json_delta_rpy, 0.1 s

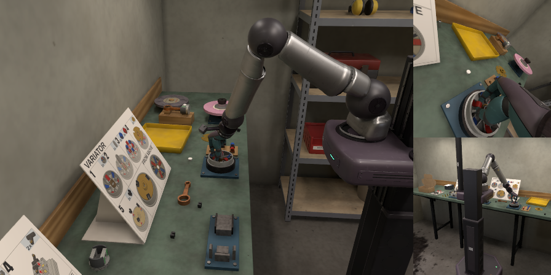R 508 -216 62, 0 1 -100, 46 -89 -1, 4, tips 15 33 124, 16 58 126, 6 45 63, -10 43 56, -22 42 50. Base. Camera 443 925 709, 8 -89 -44, -100 -9 0

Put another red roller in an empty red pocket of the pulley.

{"arm": {"grip": 0.10, "index": {"index_x": -0.1, "index_y": 1.4, "index_z": -0.1}}}
